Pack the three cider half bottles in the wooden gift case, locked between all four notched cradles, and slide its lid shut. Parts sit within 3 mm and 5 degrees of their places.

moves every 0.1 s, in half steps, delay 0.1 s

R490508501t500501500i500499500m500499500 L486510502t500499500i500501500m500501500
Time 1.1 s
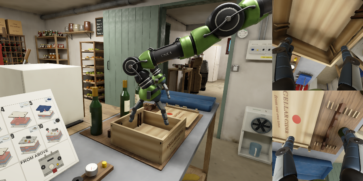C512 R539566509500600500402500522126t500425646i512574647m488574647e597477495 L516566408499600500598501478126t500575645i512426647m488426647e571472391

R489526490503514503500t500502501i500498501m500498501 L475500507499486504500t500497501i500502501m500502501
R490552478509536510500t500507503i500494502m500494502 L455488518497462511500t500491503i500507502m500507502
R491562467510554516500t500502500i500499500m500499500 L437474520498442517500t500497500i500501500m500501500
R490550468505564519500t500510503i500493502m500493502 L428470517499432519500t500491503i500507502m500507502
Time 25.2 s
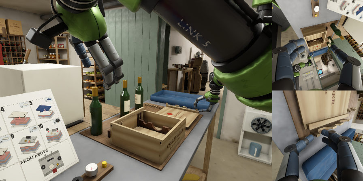C512 R609586508447577536437436543020t500481646i512518647m488518647e621522410 L481507335508580560429462559070t500544645i512457647m488457647e565509296

R463498526
R459498529
R459498529
R459498529
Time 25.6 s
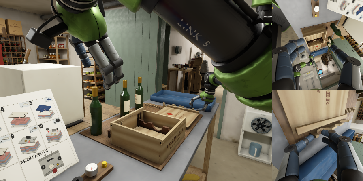C512 R602586513448577537436436544020t500481646i512518647m488518647e621522415 L481507335508580560429462559070t500544645i512457647m488457647e565509296

R459500529
R459498529
R459498529
R459498529
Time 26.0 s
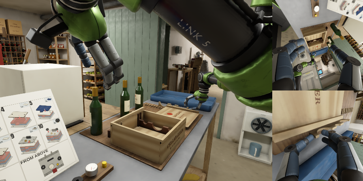C512 R595587518448577536436436544020t500481646i512518647m488518647e620521420 L481507336508580560429462559070t500544645i512457647m488457647e565509296

R459498529
R459498529
R461498527
R472498519
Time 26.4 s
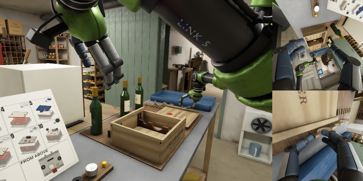C512 R587587524448577536436436544020t500481646i512518647m488518647e618520426 L481507336508580560429462559070t500544645i512457647m488457647e565509296

hold
hold
hold
hold
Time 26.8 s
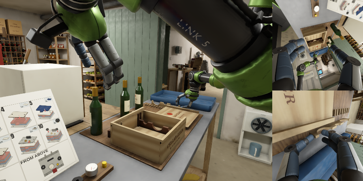C512 R583586526448577537437436543020t500481646i512518647m488518647e617519430 L481507336508580560429462559070t500544645i512457647m488457647e565509296

hold
R509480493
R515460490
R515432490
R509420493504494500500
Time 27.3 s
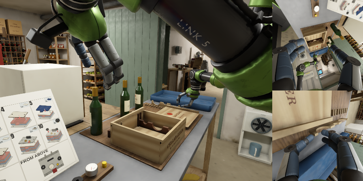C512 R585583525448577536437436544020t500481646i512518647m488518647e617520428 L481507336508580560428462559070t500544645i512457647m488457647e565509296

R496434502511476495500
R483464512519456488500
R465490524526440483500
R450504536532430480500
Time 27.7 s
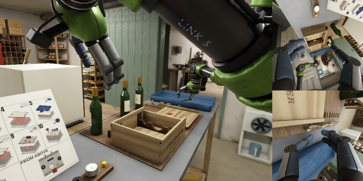C512 R583573526445577533428436527020t500481646i512518647m488518647e618520427 L481507335508580560429462559070t500544645i512457647m488457647e565509296

R437508545536424480500
R429510548538422480500
R425508551538422478500
R427508549538424478500
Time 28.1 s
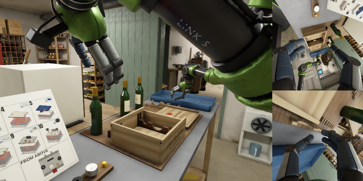C512 R572575534442578523419446478020t500481646i512518647m488518647e614518433 L481507336508580560429462559070t500544645i512457647m488457647e565509296

R431508546537424476500
R436510541538428478500
R453508530534436478500
R470508518526450483500
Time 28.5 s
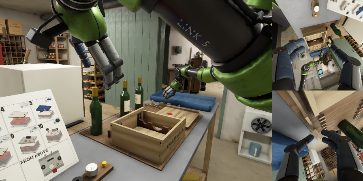C512 R559577542445582514433467433020t500481646i512518647m488518647e609515441 L481507336508580560429462559070t500544645i512457647m488457647e565509296

R487506508517468488500
R494502503509482493500
R500498500506492497500
hold
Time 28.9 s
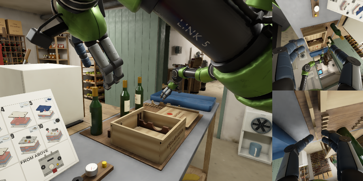C512 R556578544448585512446479418020t500481646i512518647m488518647e607514443 L481507336508580560429462559070t500544645i512457647m488457647e565509296

hold
hold
R502498498
hold
R502498496
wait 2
R502496498
hold
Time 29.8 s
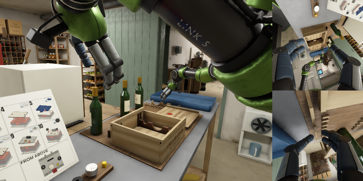C512 R556578544448585512447479418020t500481646i512518647m488518647e607514443 L481507336508580560429462559070t500544645i512457647m488457647e565509296

hold
R502518498
R502536500
R500548500
R500550500
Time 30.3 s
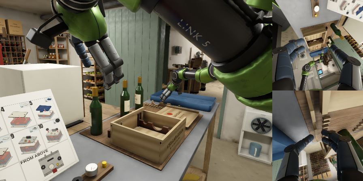C512 R556582544448585512447479418020t500481646i512518647m488518647e607514443 L481507336508580560429462559070t500544645i512457647m488457647e565509296

R502546498
R502536498t500505500i500495500m500496500
R502524498t500506500i500494500m500495500
R502516498t500506500i500494500m500495500
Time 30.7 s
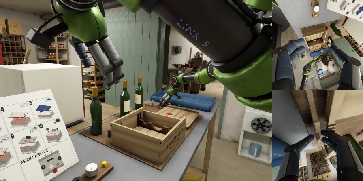C512 R556590544448585512447479418016t500483646i512516647m488517647e606513446 L481507336508580560429462559070t500544645i512457647m488457647e565509296

Rt500506500i500494500m500495500
Rt500506500i500494500m500495500
Rt500506500i500494500m500495500
Rt500503498i500497498m500498499
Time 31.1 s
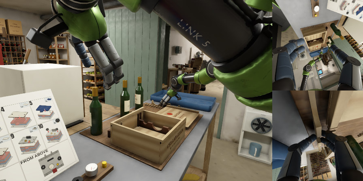C512 R556591544448585512447479418005t500489646i512510648m488512647e606512447 L481507336508580560429462559070t500544645i512457647m488457647e565509296

Rt500509495i500493496m500494497
Rt500514492i500489494m500489495
Rt500515493i500488495m500489495
R502492498i500488495
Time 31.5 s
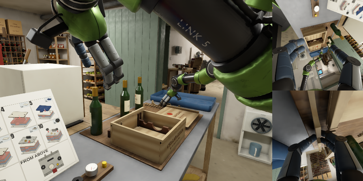C512 R556592544448585512447479418003t500490645i512510647m488511646e606512447 L481507336508580560429462559070t500544645i512457647m488457647e565509296

R502470498
R501444494
R493420477502496496500
R485410453503490494500
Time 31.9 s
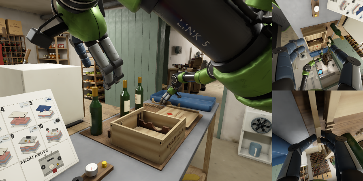C512 R556586544448585513447480418002t500490645i512509647m488511646e606513445 L481507336508580560429462559070t500544645i512457647m488457647e565509296

R473416421502488496500
R464428393500488500500
R455444374498490502500
R451454369496492502500
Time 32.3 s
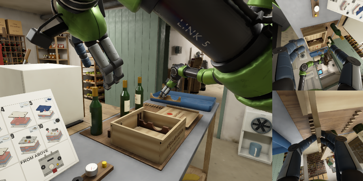C512 R551572530450586510451482415002t500490645i512509647m488511646e609517434 L481507336508580560429462559070t500544645i512457647m488457647e565509296

R449462367494494505500
R449466367494494505500
R446472365494496505500
R446474365494496505500
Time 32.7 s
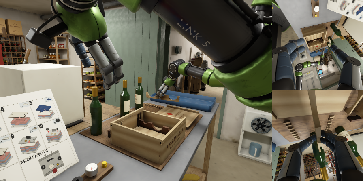C512 R542565506448585507455479413002t500490645i512509647m488511646e613521419 L481507335508580560429462559070t500544645i512457647m488457647e565509296

R444474365494498505500
R444476365494500505500
R444478365494500505500
R446480365
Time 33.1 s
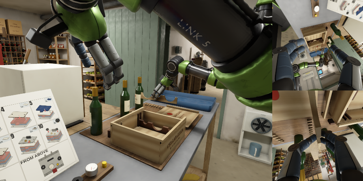C512 R531561483446584504456476414002t500490645i512509647m488511646e619522411 L481507335508580560429462559070t500544645i512457647m488457647e565509296

R446482365496500502500
R448486365496502502500
R448490363
R450494363498502502500
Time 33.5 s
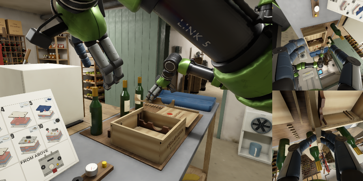C512 R522558459445583504455474415002t500490645i512509647m488511646e623522408 L481507335508580560429462559070t500544645i512457647m488457647e565509296

R450496361500504500500
R452498361500504500500
R452502361500506500500
R454508362502508500500
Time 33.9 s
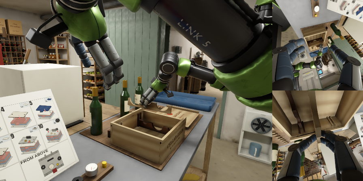C512 R513558434445583506453474416002t500490645i512509647m488511646e621522409 L481507335508580560429462559070t500544645i512457647m488457647e565509296

R459514374504512496500
R466520393505514493500
R478518428503512494500
R487512459
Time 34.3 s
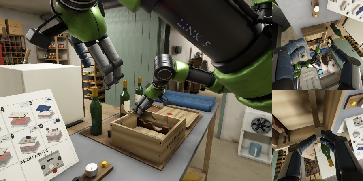C512 R505560413448584512446478419002t500490645i512509647m488511646e611521407 L481507335508580560429462559070t500544645i512457647m488457647e565509296

hold
hold
hold
hold
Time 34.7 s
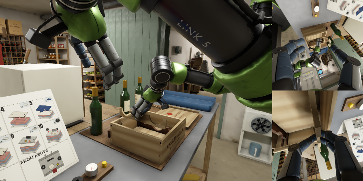C512 R504562410449585513444479420002t500490645i512509647m488511646e607521406 L481507335508580560429462559070t500544645i512457647m488457647e566509296

hold
hold
hold
hold
R502500502
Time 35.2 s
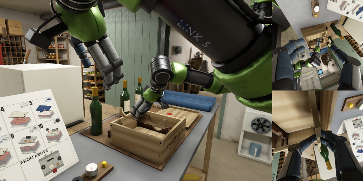C512 R504562410449585513444479420002t500490645i512509647m488511646e607521406 L481507335508580560429462559070t500544645i512457647m488457647e566509296

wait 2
R504502500498498486500
R504506500495496476500
R504516500496496478500
R504526500
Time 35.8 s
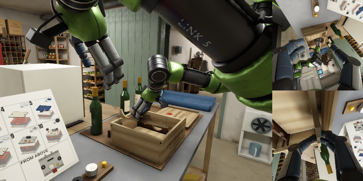C512 R505563410456589511444482419002t500490645i512509647m488511646e605520405 L481507335508580560429462559070t500544645i512457647m488457647e566509296

R502532500
R502532502
R502522502
R500512504
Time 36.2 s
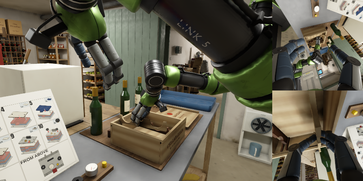C512 R505568410459590510444484419002t500490645i512509647m488511646e603520405 L481507335508580560429462559070t500544645i512457647m488457647e566509296

R500508502502500504500
R500508500507500509500
R504512500510500513500
R504516500510500515500
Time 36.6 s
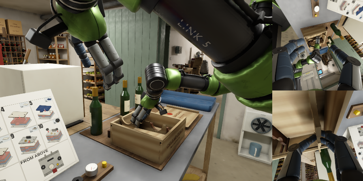C512 R504570410456589513444484419002t500490645i512509647m488511646e604520405 L481507335508580560428462559070t500544645i512457647m488457647e566509296

R504522500507500511500
R504528500505500507500
R504528500
R502524500
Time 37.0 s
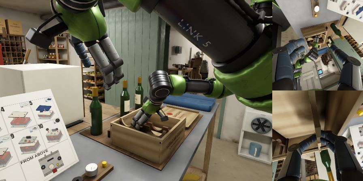C512 R505574410450585516445484418002t500490645i512510647m488511646e607521405 L481507335508580560429462559070t500544645i512457647m488457647e566509296

R502516500
hold
hold
hold
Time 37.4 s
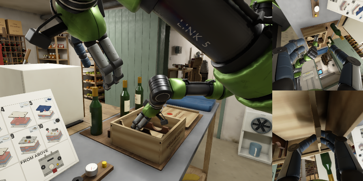C512 R505577410450585517445484418002t500490645i512509647m488511646e607521405 L481507335508580560428462559070t500544645i512457647m488457647e566509296

R502508502491492507500t500511495i500489495m500490496
R504518504484486516500t500508497i500491496m500492497
R504524504478484519500t500506498i500493497m500494498
R504524504480486518500t500505498i500494497m500495498
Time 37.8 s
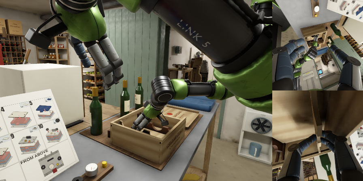C512 R505579410445583509450476416003t500490645i512510647m488511646e610521406 L481507335508580560429462559070t500544645i512457647m488457647e566509296

R504524502487490512500t500504499i500494498m500496499
R502524502t500503499i500495498
R502524500498498500500m500496498
R500524500t500502499
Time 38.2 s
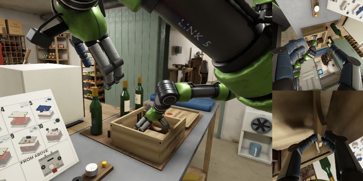C512 R505584410440580500457467416004t500490645i512511647m488512647e616522408 L481507335508580560429462559070t500544645i512457647m488457647e566509296

R502524500i500495498
R502522500
R502522500m500497499
R502520500498500500500
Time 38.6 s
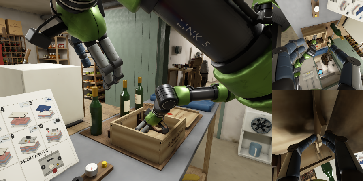C512 R505588410440580500457467416005t500489645i512510647m488512646e615522408 L481507335508580560429462559070t500544645i512457647m488457647e565509296

R502516500
Rm500497499
hold
hold
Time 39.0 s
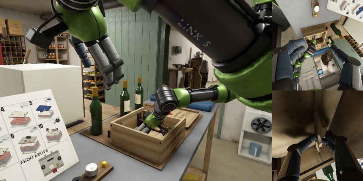C512 R505590410440580499456467416005t500489645i512510647m488512646e614521408 L481507335508580560429462559070t500544645i512457647m488457647e565509296

R502498500
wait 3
Rt500502500i500497499m500498499
Rt500501500i500499500m500499500
Rt500499500i500501500m500501500
Rt500498500i500502500m500502500
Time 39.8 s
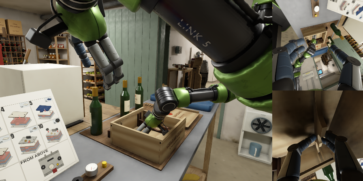C512 R505590410440580499456467416006t500488646i512511647m488512647e614521408 L481507335508580560429462559070t500544645i512457647m488457647e565509296

Rt500497500i500503500m500503500
Rt500496500i500504500m500504500
Rm500503500
Rm500501500
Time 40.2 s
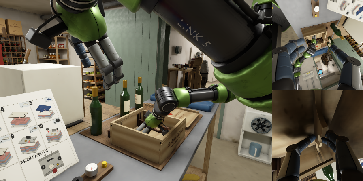C512 R505590410440580499457467416012t500486645i512514647m488516647e614521408 L481507335508580560428462559070t500544645i512457647m488457647e565509296

R502498502t500497500
R502470502
R502434502
R500402500i500501500
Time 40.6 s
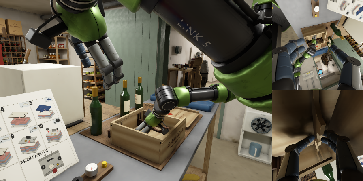C512 R505587410440580499457467416015t500483645i512515647m488516647e615522408 L481507335508580560428462559070t500544645i512457647m488457647e565509296

R500390502502500500500t500498500i500503500m500502500
R500396514507498505500t500490500i500511499m500510500
R500410536514498515500t500498500i500503499m500502500
R499434579523498522500t500492500i500509500m500509500
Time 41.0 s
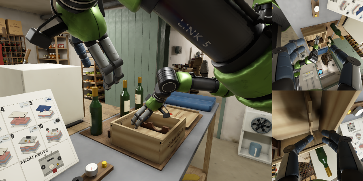C512 R504569411439579500458468415026t500477645i512521647m488521647e616522408 L481507335508580560429462559070t500544645i512457647m488457647e565509296

R498458623531498527500t500498500i500503500m500503500
R495476654533500528500t500489500i500511500m500511500
R497486665533500528500t500483500i500517500m500517500
R497494667531502527500t500479500i500521500m500521500
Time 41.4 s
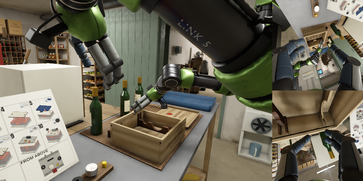C512 R503561433428568512463477410041t500470646i512529647m488528647e623522409 L481507335508580560429462559070t500544645i512457647m488457647e565509296

R497502667531502525500
R497510667529500521500
R499518665528498519500
R496532657528490519500
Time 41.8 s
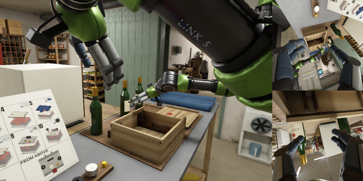C512 R502562463419554523466488407076t500452646i512546647m488546647e624522408 L481507335508580560428462559070t500544645i512457647m488457647e565509296

R492542644528484517500
R493538599521484512500
R496522551
R500508516
